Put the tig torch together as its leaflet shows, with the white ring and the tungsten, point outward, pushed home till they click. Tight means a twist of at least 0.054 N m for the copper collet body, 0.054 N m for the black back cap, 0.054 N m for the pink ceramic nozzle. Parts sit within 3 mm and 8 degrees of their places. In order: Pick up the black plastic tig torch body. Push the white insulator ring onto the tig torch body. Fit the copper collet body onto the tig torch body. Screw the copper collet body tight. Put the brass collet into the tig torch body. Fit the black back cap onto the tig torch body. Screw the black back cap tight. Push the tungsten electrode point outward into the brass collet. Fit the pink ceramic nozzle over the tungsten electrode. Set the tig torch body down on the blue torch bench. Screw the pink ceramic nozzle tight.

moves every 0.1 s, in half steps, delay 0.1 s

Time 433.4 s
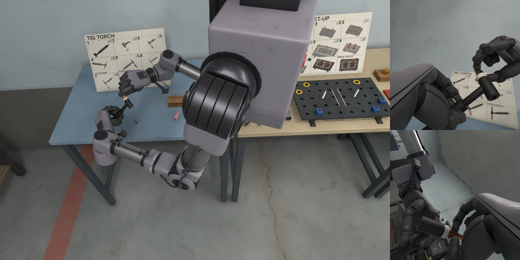C551 R412672437414544475481426435000t516535608i522555609m505545563r488543555l472540551e531670437 L407688429525551582561558446014t516470624i522440625m505440625r488441621l470445609e482668345

hold
Lr499503499
Lr499503499
Lr499503499
Rt501505498i500495498 Lr499503499
Rt500502499i500498499 Lr499503499
R499500502t500499500i500501500 Lr499503499
R501502503 Lr499503499
R501502503t500499500 Lr499503499
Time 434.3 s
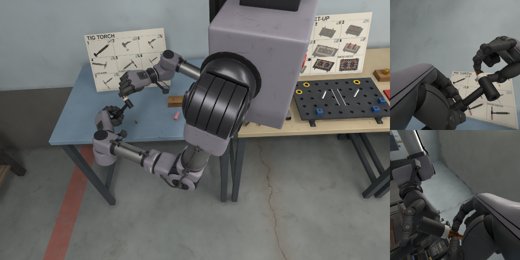C551 R412672437414544475481426435002t515534608i522556610m505545563r488543555l472540551e531670437 L407688429525551582561558446014t516470624i522440625m505440625r488441621l470445609e482668345

Rt500499500i500501500 Lr499503499
Rt500497500i500503500 Lr499503499
R502498501t501493500i501509499m500499503r500499503l500499502 Lr499503499
R506496502t500492501i501510500m500499506r500497506l501498505
R514494504t500495500i501507500r500498507l501498506
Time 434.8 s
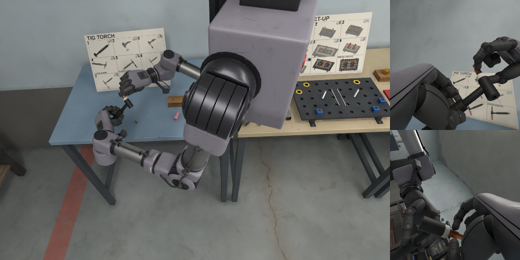C551 R412672438414544475481426435010t516529608i522562609m505544564r488542557l472539552e531670437 L407688429525551582561558446014t516470624i522440625m505440625r488441621l470445609e482668345

R520490506m500500506r500498506l500499505
R531484508m500500506r500500505l500500504 Lt505461481m500511495r499503499
R538480511r500500503 Lr499503499
R537480513 Lr499503499
R529484510m500500501 Lr499503499
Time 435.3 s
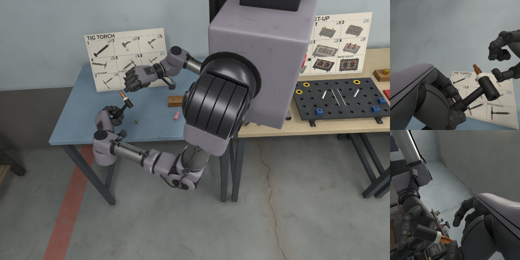C551 R420668440414544475481426435015t516525608i523567609m505544573r489540565l473538559e538671440 L407688429525551582561558446014t516470624i522440625m505440625r488441621l470445609e482668345

R516492505 Lr499503499
R504498501 Lr499503499
Lr499503499
Lr499503499
Lr499503499
Lr499503499
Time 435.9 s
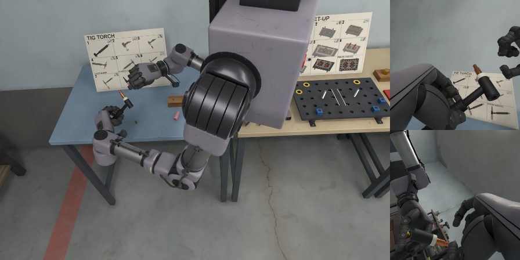C551 R423667441414544475481426435015t516525608i523567609m505544574r489540566l473538559e542671442 L407688429525551582561558446014t516470624i522440625m505440625r488441621l470445609e482668345

Rt500500501i500501502m500500501 Lr499503499
Rt500495508i501509510m500501512 Lr499503499
Rt499481515i502523516m500514535 Lr499503499
Rt499468514i503531513m500537547 Lr499503499
Rt500470507i502526504m500557537 Lr499503499
Ri501512499m500543517 Lr499503499
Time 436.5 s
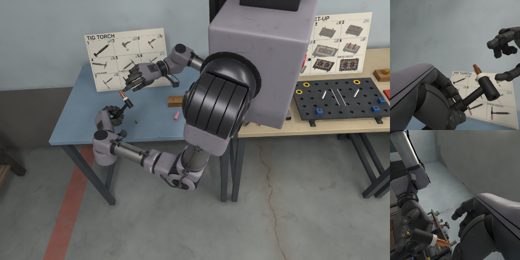C551 R423667441414544475481426435066t514501625i525597627m505566618r489540566l473538559e542671442 L407688429525551582561558446014t516470624i522440625m505440625r488441621l470445609e482668345

Rt501492498i501505498m500528501 Lr499503499
Rm500512499 Lr499503499
Lr499503499
Lr499503499
Lr499503499
Lr499503499
Lr499503499
Lr499503499
Lr499503499
Lr499503499
Lr499503499
Lr499503499
Lr499503499
Lr499503499
Lr499503499
Lr499503499
R497502501502498501500t500507502i500501500m500498500 L499498502499500502500r499503499
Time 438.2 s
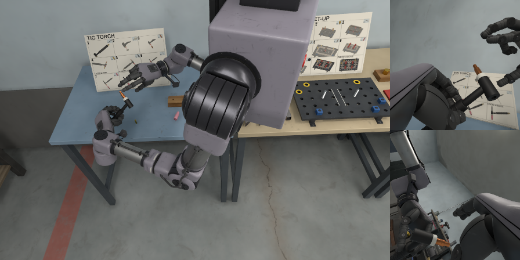C551 R423666441414544475481426435096t515488623i526601626m505607626r489540566l473538559e542671442 L407688429525551582561558446014t516470624i522440625m505440625r488441621l470445609e482668345

R490518501511494502500t500511502i500497500m500495500 L490488512498500511500r499503499
R480536501522490503500t500513502i499494500m500491500 L477478523496498524500r499503499
R475550498531484504500t500512500i499491500m500490500 L469468532495498533500r499503499
R482554495539480506500t500509499i499491499m500489499 L466462533494498539500r499503499
R497554493546474511500t500508499i499490499m500489499 L460452528488498547500r499503499
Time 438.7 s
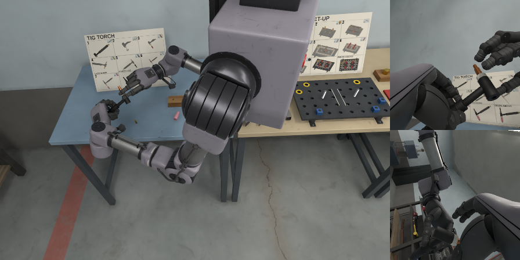C551 R419675441415546475490439421077t515503625i525593626m505596626r489540566l473538559e536671443 L401683434513557581549567444014t516470624i522440625m505440625r488441621l470445609e480666350

R507546493551468514500t500509500i499490500m500489500 L457448522482500553500r499503499
R496516502553466521500t499510500i499490500m500489500 L457448507475500556500r499503499
R474480514549466527500t499511500i499490500m500489500 L456450490471500555500r499503499
R456450524545464534500t500510500i499490500m500489500 L453446476466502555500r499502499
R444428530541464536500t500509500i499489500m500489500 L453444469465504553500r499502499
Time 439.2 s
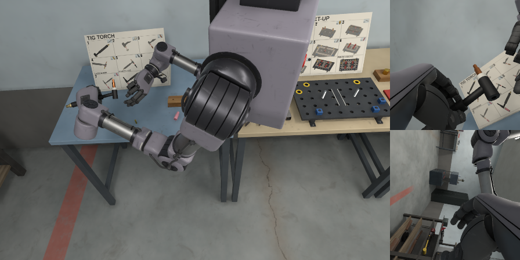C551 R416679441414541470525484405045t515517624i523577625m505579625r489540566l473538559e524668446 L388670435480572567513569429015t516470624i522440625m505440625r488441621l470445609e474662358

R442412534536468536500t500509500i499489500m500489500 L454434475469508554500r499502499
R444408530531470533500t500504500i500495500m500495500 L456426483473514552500r499502500
R455416525526474529500t500503500i500496500m500495500 L465428499482520546500r499502500
R461420522525476528500t500499500i500499500m500499500 L472430510490526541500r499502499
R468432515519480522500t500504499i500496499m500498499r500500499l500500499 L481442514495524533500r499503499
